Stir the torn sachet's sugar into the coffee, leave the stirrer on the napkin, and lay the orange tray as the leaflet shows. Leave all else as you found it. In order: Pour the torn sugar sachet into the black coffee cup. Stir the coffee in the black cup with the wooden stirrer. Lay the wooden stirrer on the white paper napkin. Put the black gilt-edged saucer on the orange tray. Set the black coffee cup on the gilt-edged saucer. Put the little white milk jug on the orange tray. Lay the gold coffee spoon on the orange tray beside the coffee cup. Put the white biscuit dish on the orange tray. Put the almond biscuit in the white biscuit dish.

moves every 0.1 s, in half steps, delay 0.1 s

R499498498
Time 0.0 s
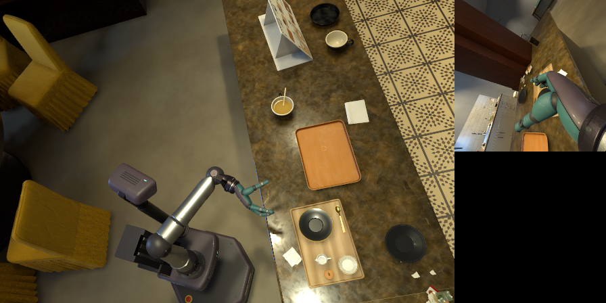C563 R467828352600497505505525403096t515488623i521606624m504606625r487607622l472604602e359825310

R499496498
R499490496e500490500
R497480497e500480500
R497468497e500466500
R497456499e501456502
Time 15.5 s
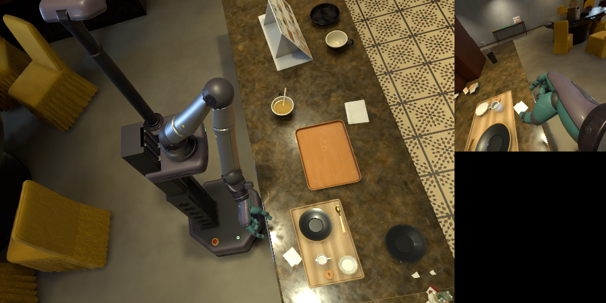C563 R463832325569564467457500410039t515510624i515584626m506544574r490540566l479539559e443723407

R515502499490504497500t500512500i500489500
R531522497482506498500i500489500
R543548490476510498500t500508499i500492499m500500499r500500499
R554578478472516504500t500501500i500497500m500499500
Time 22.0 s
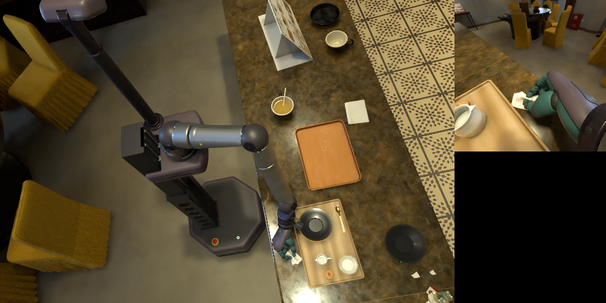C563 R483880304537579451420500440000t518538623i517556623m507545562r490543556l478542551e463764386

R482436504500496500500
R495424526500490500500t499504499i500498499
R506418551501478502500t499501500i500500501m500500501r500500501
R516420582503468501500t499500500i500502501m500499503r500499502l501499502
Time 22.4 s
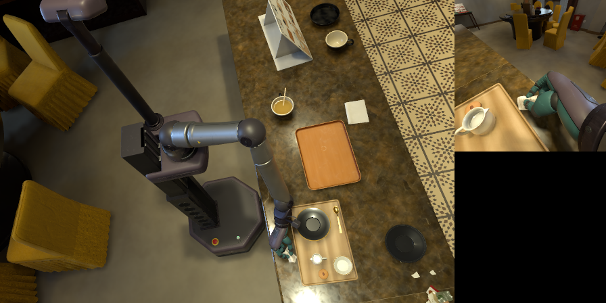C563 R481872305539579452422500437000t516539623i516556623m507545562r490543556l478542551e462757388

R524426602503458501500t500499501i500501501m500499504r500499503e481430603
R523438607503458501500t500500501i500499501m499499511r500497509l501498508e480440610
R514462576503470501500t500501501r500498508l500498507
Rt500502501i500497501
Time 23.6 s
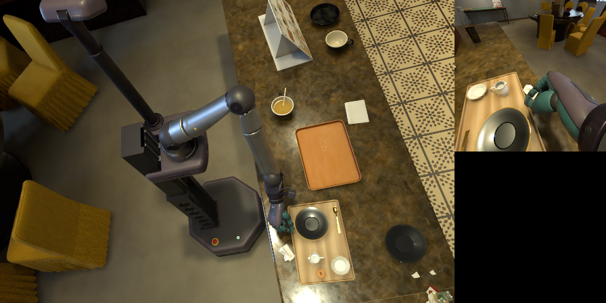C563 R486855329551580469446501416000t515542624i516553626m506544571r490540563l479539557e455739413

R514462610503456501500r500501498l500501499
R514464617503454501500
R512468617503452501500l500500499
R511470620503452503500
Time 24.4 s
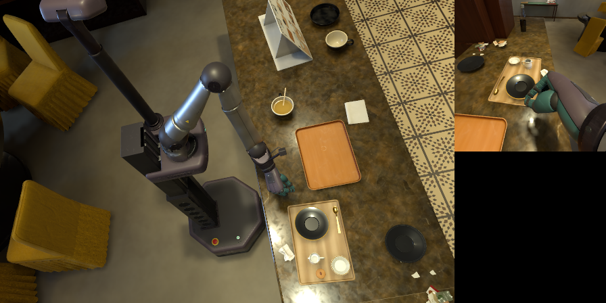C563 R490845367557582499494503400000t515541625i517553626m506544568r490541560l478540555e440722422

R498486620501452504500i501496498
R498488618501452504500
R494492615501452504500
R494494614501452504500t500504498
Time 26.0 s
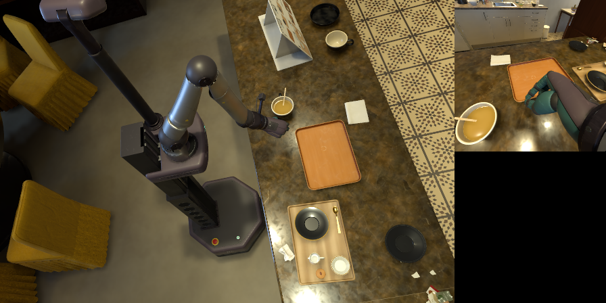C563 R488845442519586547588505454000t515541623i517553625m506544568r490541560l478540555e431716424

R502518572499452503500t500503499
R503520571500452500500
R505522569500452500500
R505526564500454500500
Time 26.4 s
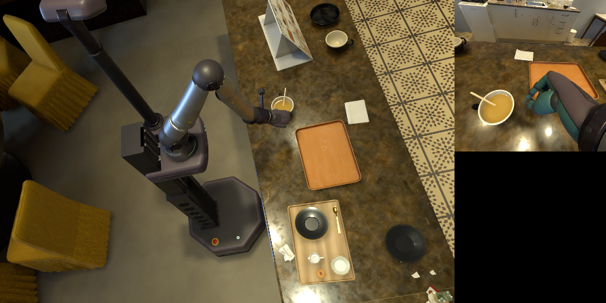C563 R488849457502587549599506484000t515542623i517553625m506544568r490541560l478540555e438720420

R504528556498458501500
R502532546498466501500
R501530532500478500500
R499520515500488500500
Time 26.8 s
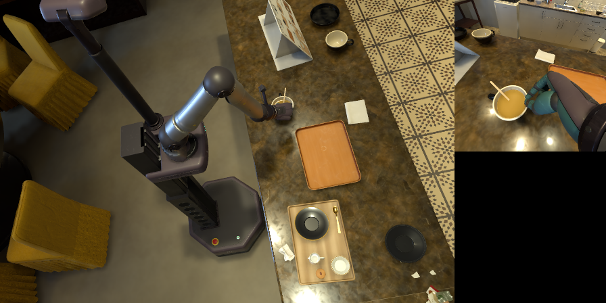C563 R488853466491587548600507506000t515542623i517553625m506544568r490541560l478540555e444725417

hold
R497500499
hold
hold
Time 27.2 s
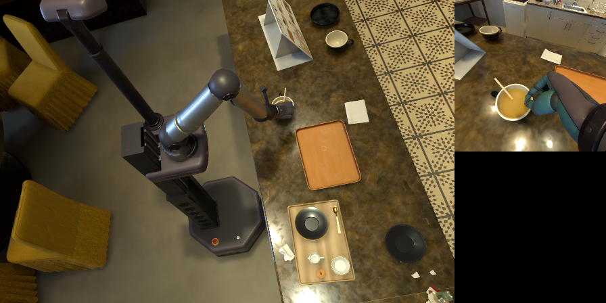C563 R488856468489588547599507512000t515542623i517553625m506544568r490541560l478540555e446728417

R500484483504506499500t500502499e492490495
R502472461506514500500t500498500i500502500m500500502r500500502l501500502
R504464426512528498500t500492501i499508501m500500505l501499504
R504470396515540494500t500490501i499510501m500500505r500500502l500499504
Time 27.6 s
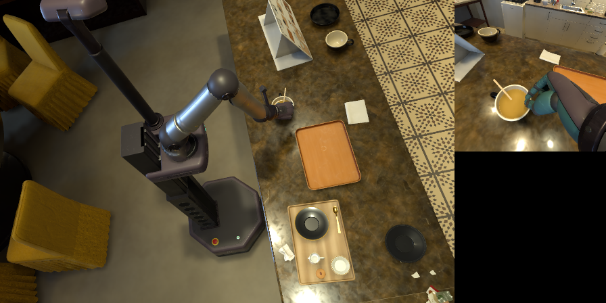C563 R489853465491587549600506507000t515540623i517554625m506544570r490541561l479540556e444725414

R505478372518552491500t500492500m500500504r500500502
R505484359519558489500i499503500r500500502
R502490352517560487500t500499500i499500499r500500502
R499492349514560486500r500500502
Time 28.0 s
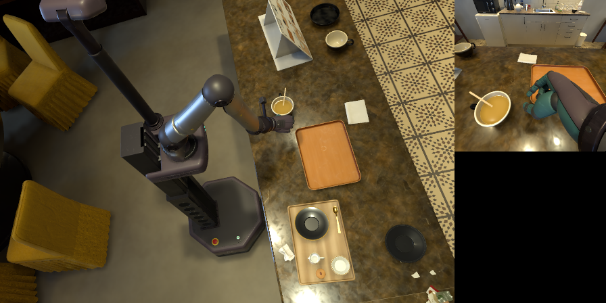C563 R491850447509582557598503482007t515531624i516563626m506544574r490541564l478539559e443723408

R496494348511562485500t500501501
R494494348509562484500e511518462
R492496347506564483500t500501500
R488496349503564484500
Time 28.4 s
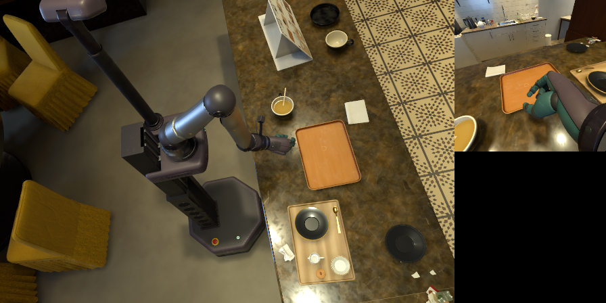C563 R492848421536575555585497447006t515532625i516562625m507544575r490541566l478539559e444725399

R485496346501564487500
R480498345500564489500r500499500
R478500346498564490500
R474504347497564493500
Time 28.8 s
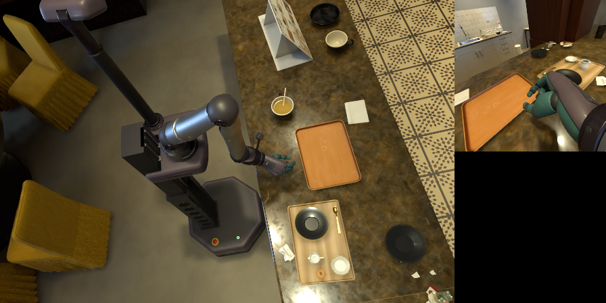C563 R491847394560570538559493420005t515532624i516562625m507544575r490541566l478539559e445728392

R473508348498564494500
R469512349499564496500
R465516351499564496500
R463522351499564498500
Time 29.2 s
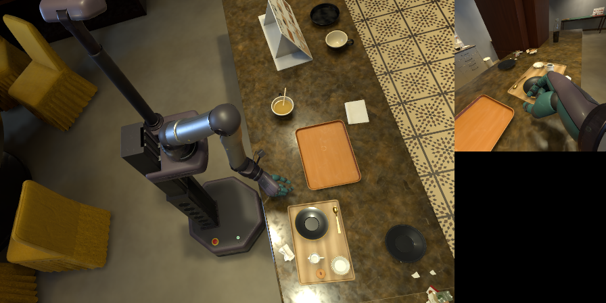C563 R488848366572568511525490404005t515532624i516562625m507544575r490540566l478539559e446732386

R460528355501564497500
R457536358504564499500
R453542359504564499500t500501500
R453548364506564498500
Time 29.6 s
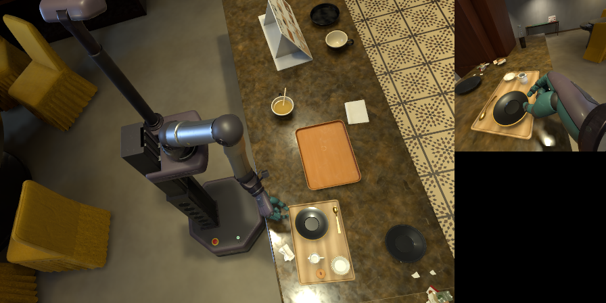C563 R481853339573567484487490401005t515532624i516562625m507544575r490540566l478539559e447736379

R453552368506562498500
R453554376506560498500
R457554392505552496500
R464550411505544496500
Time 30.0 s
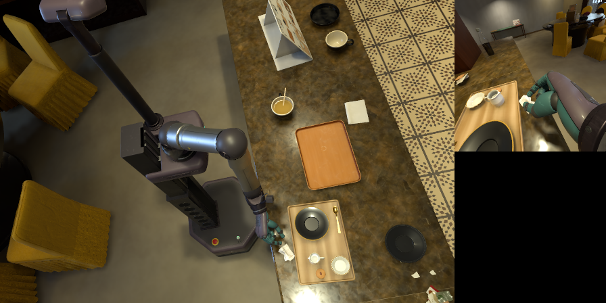C563 R473862315563567460452494413004t515533624i516562625m507544575r490540566l478539559e449745371

R471542434503534497500
R479534455504524499500
R486522475502514499500
hold
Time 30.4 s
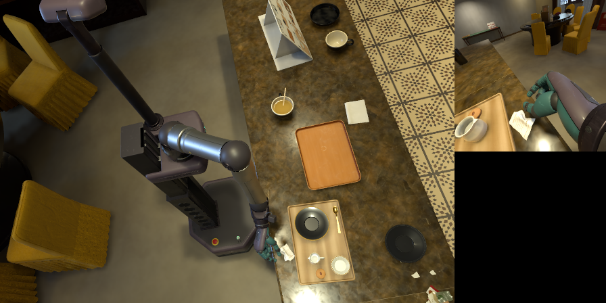C563 R468871301554567448432497426004t515533624i516562625m507544575r490540566l478539559e450754364

hold
hold
hold
hold
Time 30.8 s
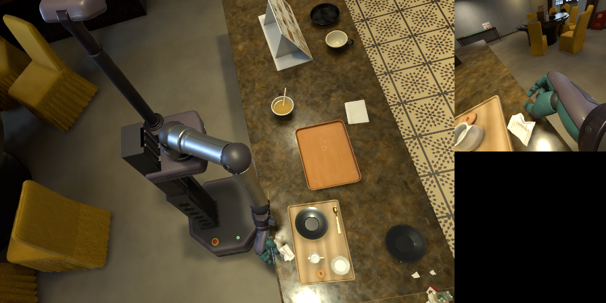C563 R467871300553567448431498427004t515533624i516562625m507544575r490540566l478539559e450754364

hold
R497498503
hold
hold
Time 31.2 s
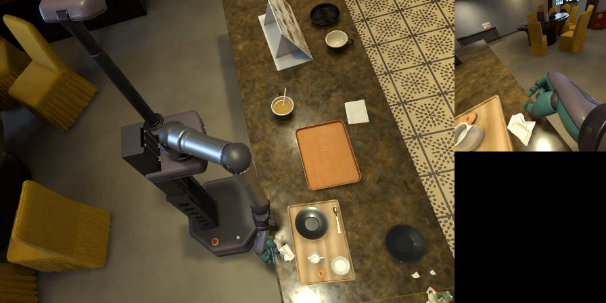C563 R467871300553567448431497427004t515533624i516562625m507544575r490540566l478539559e450754364

R499498503
hold
hold
R507498506504508500500t500505500i500497500
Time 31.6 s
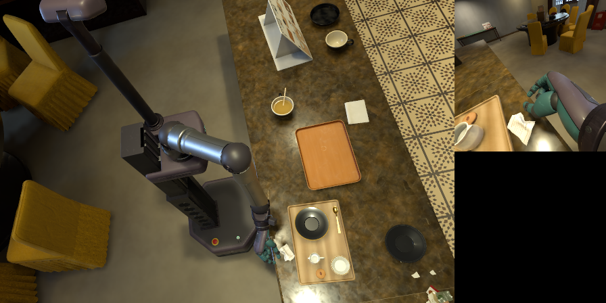C563 R467871300553567448431497427004t515533624i516562625m507544575r490540566l478539559e450754364

R515498511509516501500
R529498519513526500500i500497500
R536500527517532500500t500502499
R541500529519536499500t501508497i501492497m500500498r500501499l501500499
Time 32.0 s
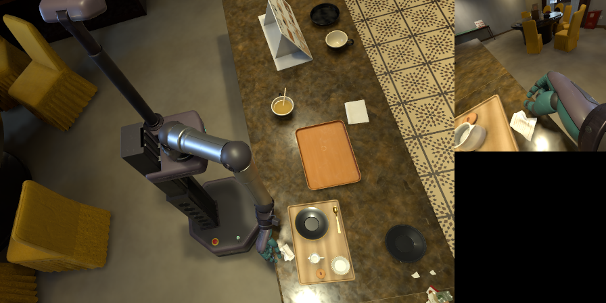C563 R471871302547570446424501435000t515538624i516559625m507544575r490540566l478539559e450753366

R541502529521538499500t500502499i500498499m500500499r500501500l501500500
R540506528521538499500t501507498i501494498m500500498r500500499l500500499
R538514526519536499500t501512496i502489496m500500497r500500497l500500498
R530528523515526499500t502517493i503483493
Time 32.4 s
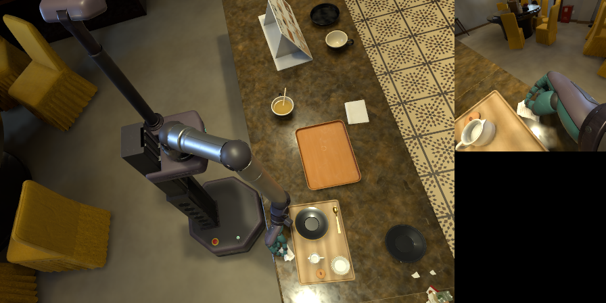C563 R477872307535576445412508454000t516543623i516554624m507544573r490540565l479539558e450754364

R521538516510516498500t501508497i502492497m500500497r500500497l501501497
R512536508506508498500t500499500i500501500m500500497r500500497
R505526502502504499500t500495501i500505501m500500504r500500504l500500503
R501514502t500498500i499502500m500500503r500500503l500500503
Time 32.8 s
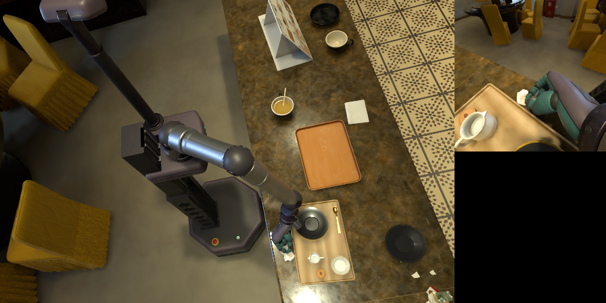C563 R481878309530579446408511463000t515543623i517554624m507544569r491540561l479540555e451759363

Rt500502499i500498499m500500501r499500501l500500501
Rt501510497i501490497m500500497r499500497l500500498
Rt502517493i503483493m500500497r500500497
Rt502519492i503482492m500500497r500500497l501501498
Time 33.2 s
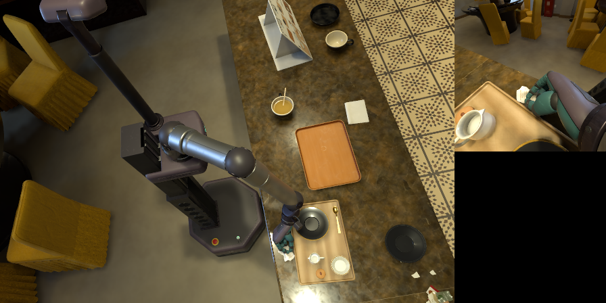C563 R481880309530579446407511464000t515543622i517554624m507544570r490540562l479539557e452761362

Rt502515493i503485493m500500497r500500497l501501498
R496502501t502514494i501486494m500500497l501501498
R496504501t502511496i499488495m500500497r500501497l500500498
R498508501t501511496i500488495m500500497l500500498
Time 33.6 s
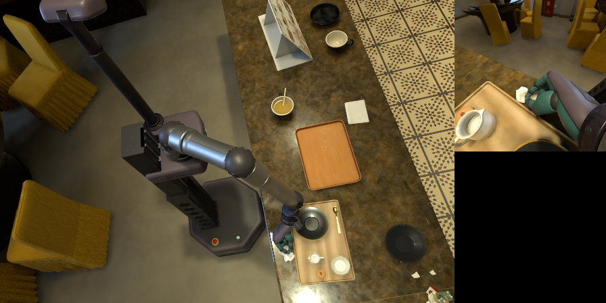C563 R481880309530579446407511464000t515544622i519553624m507544567r490540560l479540554e452761362

R498508501t501510497i501489496m500500497r500501498l500500498
R498510501t500504499i500495499m500501498r500501498l500501498
Rt501504499m500501498
Rt501504499i501496499r500501499l500501499
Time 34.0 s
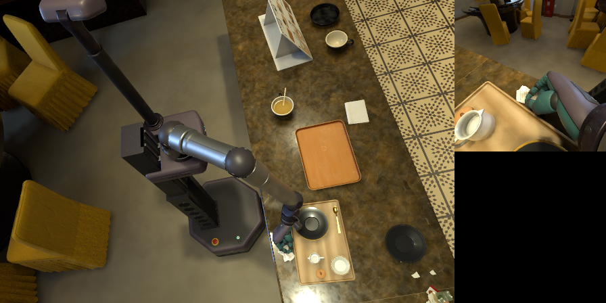C563 R481880309530578446407511464000t515543623i517553624m507545563r490542556l478541551e452761362

R499508503t500503499i500498499m500500501
Rt500501500i499500500m500500502r499500502l501500501
R500506500i499501500m500499504r500500503l501499503
Rt499500500m500499504r500499504l501499503
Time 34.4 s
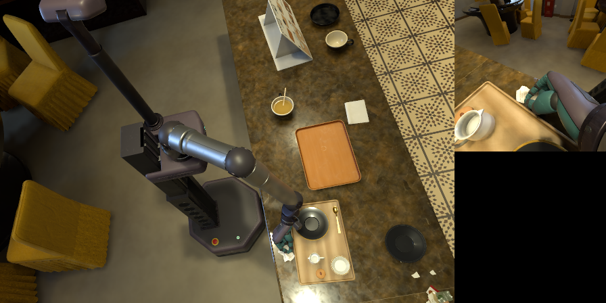C563 R481880309530578446407510464000t516542623i517553624m507545564r490542556l478542551e452761362

Ri500502501m500499504r500499503l500499503
Rt500499500m500500503r500499503l500499503
Rt499500500m499500503
hold
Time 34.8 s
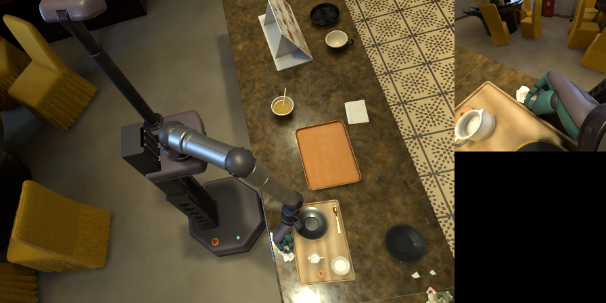C563 R481880309530579446407510464000t516541624i517553624m507544569r490541561l479540556e452761362

Rt499500500m500500501r500500501
R501506502501496502500t500496501i499506501m500500501r500500502l500500501
R503506503499494503500t499488501i498513501m500500502l500500502
R506506504498492505500t499483501i498517501m500500503r500500502l501499503
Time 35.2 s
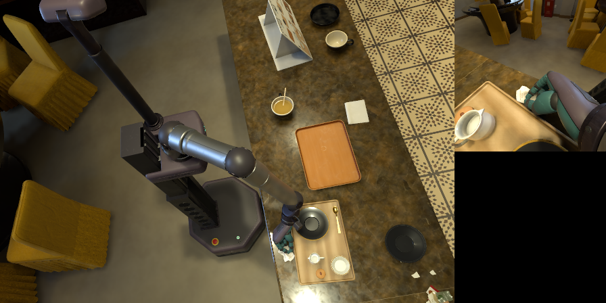C563 R481880309530579446407510463000t516541624i517553624m506544571r490541563l478540557e452761362

R507506506498492505500t499482500i498517501r500500502l500500502
R507506508498492505500t499480501i498518502m500500502l500500501
R507506508498492505500t499479501i497518502r500500501
R508506505t499479502i497518502
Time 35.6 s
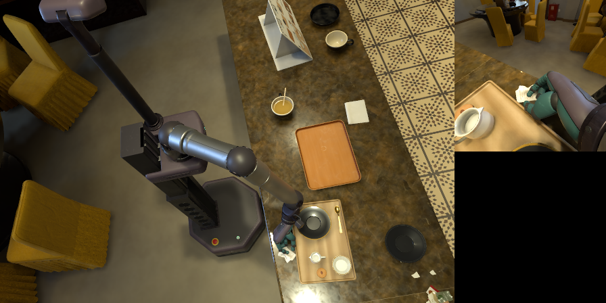C563 R482880310530578446409507459003t515534622i517561623m506544574r490541565l478539559e453762364

R506506504500496504500i497516502
R503508503t500496501i497514502
R502508506501498502500t500499501i497513502
R504508505t500500501
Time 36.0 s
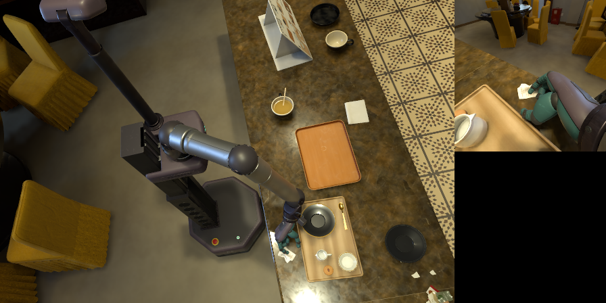C563 R484880311530578446410504456024t515518624i516571625m506544574r490541566l478539559e454763365

R504510505500498500500t500500501i497511501
R501510504502498499500
Rt500498501i497508501
R498510501i497507501
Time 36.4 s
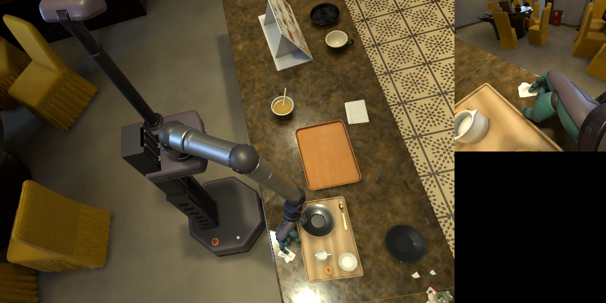C563 R485880311530578445411503455021t515523625i515575626m506544574r490541566l478539559e455763366

R498508501t500497500i497506500
Ri497505500
Ri497504500
Ri497503500
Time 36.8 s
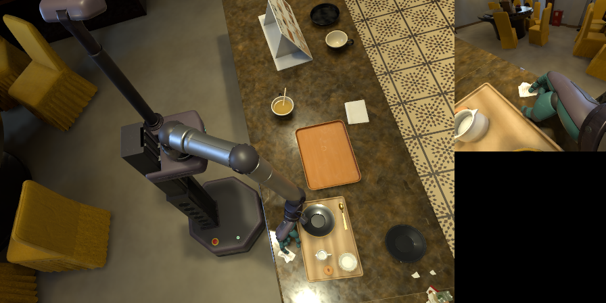C563 R485879311530578445411503455021t515523624i515575626m506544574r490541566l478539559e455763366

Ri497502500
Ri497501500
R496508501t500495500i497502500
R492494501502498499500
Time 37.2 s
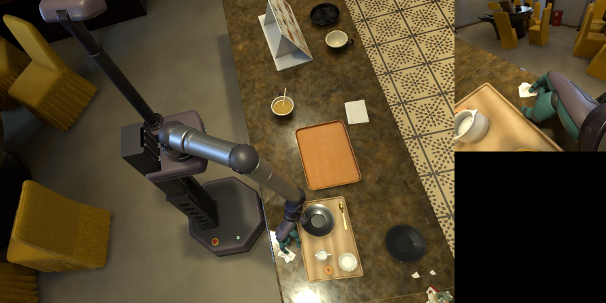C563 R485879311530578445411503455022t515522624i515574626m506544574r490541566l478539559e455763366

R484478502502496499500
R473464502502490499500i498502500
R464454501500486500500t501500500i500498499
R460456500501482502500t500502500i501496499
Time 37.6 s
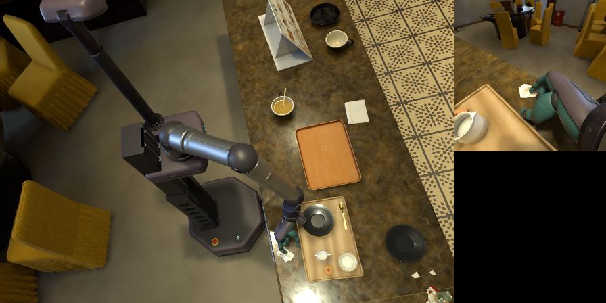C563 R483876311532579447412503452027t515518624i513576626m506544574r490541566l478539559e452756366

R462460501499480503500t500503500i501497500
R468468501499484503500
R477478500499488503500
R485488501
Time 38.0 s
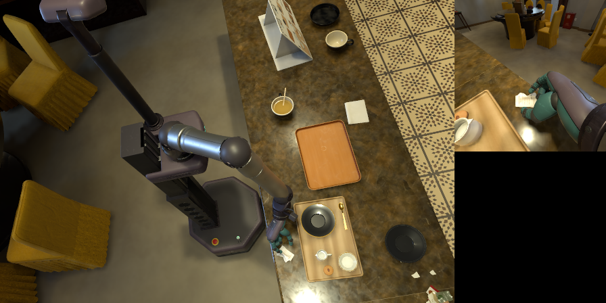C563 R477870312536579451418501443022t515521624i515573626m506544574r490541566l478539559e449749368

hold
hold
hold
R497502497500490500500t500504500i500493500
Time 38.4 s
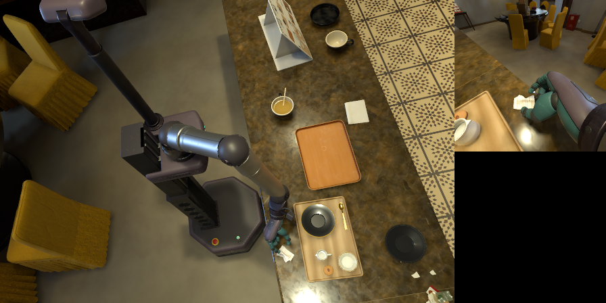C563 R476869311536579451419501441022t515521624i515573626m506544574r490541566l478539559e449748368

R497506493500480500500
R497510486500468500500t500504500i500494500
R497514482499462498500t500504500
R495524481500462500500t500502500i500496499
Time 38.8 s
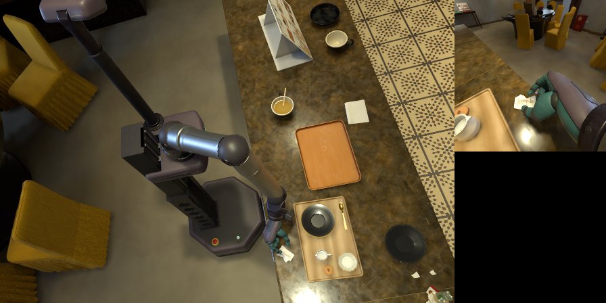C563 R476870310542579456427501432015t515525624i515566626m506544574r490541566l478539559e449748368

R496534484500464500500t500506499i501492498m500500498r500500499l501500499
R496544491500474500500t500502500i500500499m499500500r500500501l501500500
R498548494i500503500m500500501r500500501
R497542499500494500500m500500501l500500501
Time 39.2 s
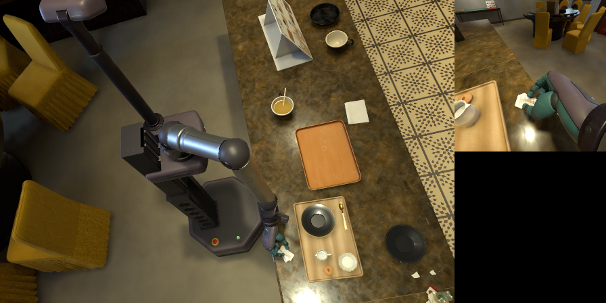C563 R476876308550579465442501419009t515529624i515562624m506544574r490540566l479539559e450753365

R498530501
hold
hold
Rt498499500i499501501
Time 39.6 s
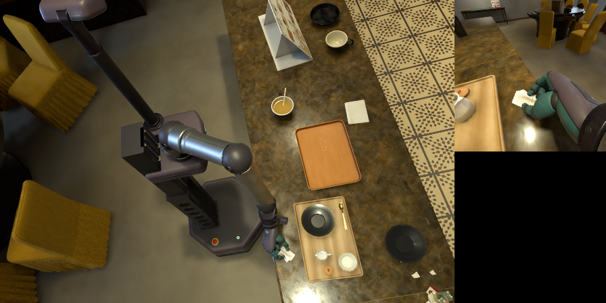C563 R476880307551579465443500418010t517529624i516565625m506544574r490541566l479539560e451756364

Rt497499500
hold
R499508503502500499500t497505500i499497500
Rt498505500i500496500
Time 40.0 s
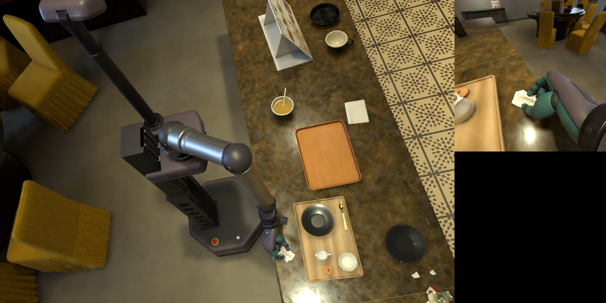C563 R476880307550579465443500418010t517528624i516564625m506543574r490541566l479539560e451756364

R499506503
Rt498507500i500495500
R501504504i500494500
R501504504t498507500i500494500
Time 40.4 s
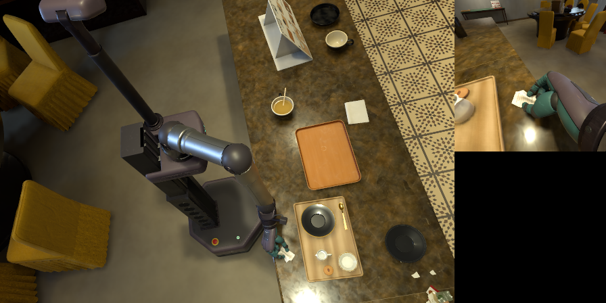C563 R476880307551579465443500418005t517532625i516562626m506543574r490541566l479539560e450756364

Rt499508499i501492499
Rt499508499i501491499
Rt499508499
Rt498508499i501493499
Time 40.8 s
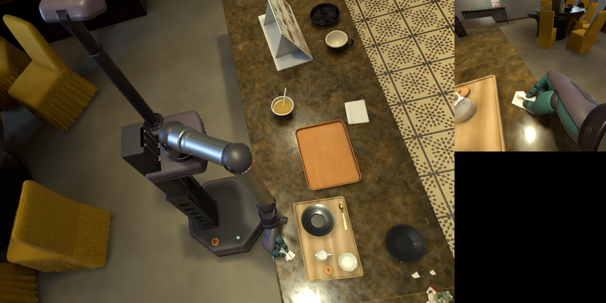C563 R476880308551579466443501418000t517537625i516556626m506543574r490541566l479539560e450756364

R498502501i500496499
Rt499510497i502490497m500500499r500500499l500500499
R498504501t499516494i502484495m500500497r500500497l500500497
Rt500520492i503480492
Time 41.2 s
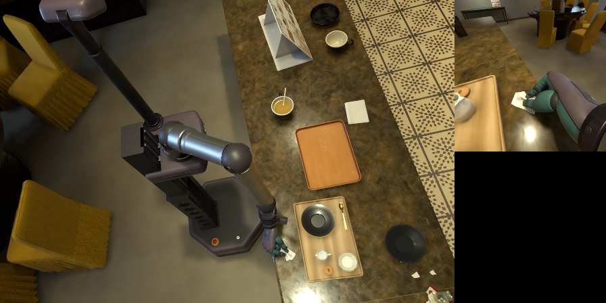C563 R476880308551579466443501418000t517538626i517555626m506544574r490541566l479539559e450755364

Ri503481493m500500497r500500497l501500497
Rm500500497r500500497
Rt498522493m500500497r500500497l501501498
Ri499483493m500500497r500500497l500500498
